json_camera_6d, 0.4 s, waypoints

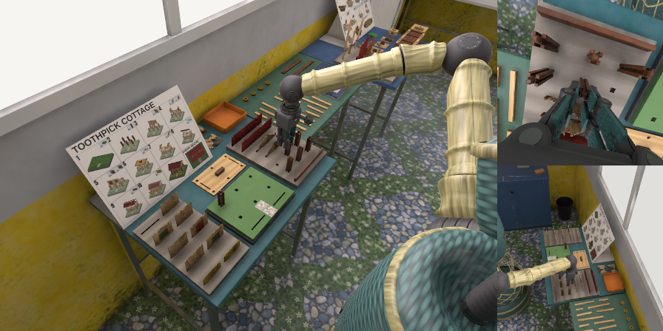R 138 -90 1213, -2 69 72, -61 57 -56, 15. Camera 890, 3 -69 -72
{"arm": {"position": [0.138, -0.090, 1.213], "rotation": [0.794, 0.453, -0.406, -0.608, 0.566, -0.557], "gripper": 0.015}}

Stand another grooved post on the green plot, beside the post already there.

{"arm": {"position": [0.139, -0.095, 1.209], "rotation": [0.794, 0.453, -0.406, -0.608, 0.566, -0.557], "gripper": 0.000}}
